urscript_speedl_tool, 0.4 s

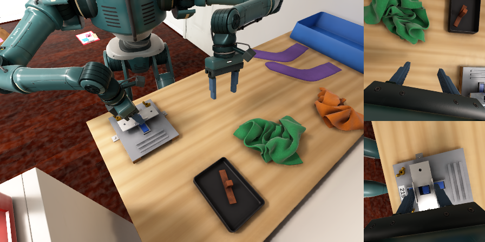R -147 478 377, 28 94 19, 58 -1 -82, 49. L 150 407 429, 14 94 -31, -91 -1 -42, 70. Base. Camera 539, 2 80 60, 100 -2 0

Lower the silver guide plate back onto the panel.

speedl(in_tool([-0.002, 0.004, 0.007, 0.00, 0.00, 0.00]), a=5) # right
rq_move(167) # right
speedl(in_tool([0.000, 0.000, 0.000, 0.00, 0.00, 0.00]), a=5) # left
rq_move(93) # left
set_base([0.000, 0.000, 0.000])
